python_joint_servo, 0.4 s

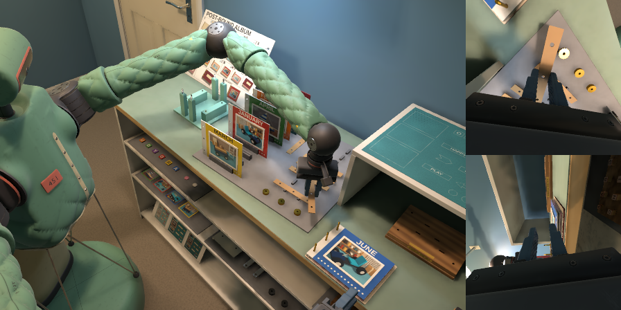R joints 101 42 -123 81 -119 -31 118, 1021 -181 860, 58 81 0, 13 -9 -99, 22. L joints 113 27 -116 81 -67 79 -39, 904 121 893, 0 0 -100, -100 -7 0, 19. Torso joints 461. Base. Camera 821 -704 1758, -14 73 -67, 98 20 1
right.servo_j([1.756, 0.725, -2.153, 1.413, -2.071, -0.549, 2.053])
right.gripper.move(0.022)
left.servo_j([1.978, 0.475, -2.029, 1.421, -1.176, 1.378, -0.677])
left.gripper.move(0.019)
torso.move(0.461)
base.move(0.000, 0.000, 0.000)

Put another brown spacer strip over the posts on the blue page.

right.servo_j([1.758, 0.725, -2.154, 1.413, -2.072, -0.550, 2.054])
left.servo_j([1.918, 0.362, -1.963, 1.285, -1.187, 1.415, -0.985])
left.gripper.move(0.000)
